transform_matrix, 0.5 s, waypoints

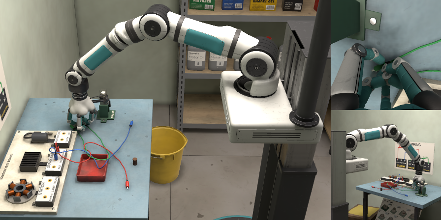R 696 -192 -1, -3 -4 -100, 68 73 -5, 16, tips 0 -17 132, -15 5 116, 10 13 131, -9 12 131, 20 8 90. Base. Camera 377 1340 1145, -1 -82 -57, -100 0 1
matrix: -0.735 0.678 -0.032 0.696 0.678 0.734 -0.036 -0.192 -0.001 -0.048 -0.999 -0.001; gripper: 0.016; thumb: 0.000 -0.017 0.132; index: -0.015 0.005 0.116; middle: 0.010 0.013 0.131; ring: -0.009 0.012 0.131; little: 0.020 0.008 0.090
base: 0.000 0.000 0.000

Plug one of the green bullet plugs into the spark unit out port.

matrix: -0.735 0.677 -0.037 0.695 0.678 0.734 -0.038 -0.192 0.001 -0.053 -0.999 -0.002; gripper: 0.000; thumb: 0.000 0.002 0.131; index: -0.021 0.007 0.106; middle: 0.002 0.003 0.128; ring: -0.002 0.003 0.128; little: 0.020 0.007 0.094
